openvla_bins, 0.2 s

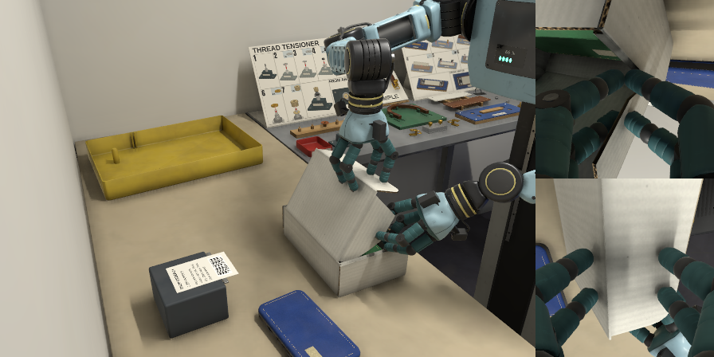R 179 -4 891, 5 89 46, 90 -24 36, 48, tips 18 -31 131, 19 33 131, -19 36 132, -19 -31 131. L 220 111 879, -79 47 40, 0 66 -76, 0, tips 19 8 131, 19 -8 131, -19 -8 129, -19 7 128. Base. Camera 607, -3 -89 -45

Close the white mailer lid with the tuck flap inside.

121 139 130 137 134 113 117 128 128 128 128 128 128 128 124 127 128 128 128 128 128 128 128 128 128 0 128 128 128 128 128 128 128 128 128 128 128 128 128 128 128
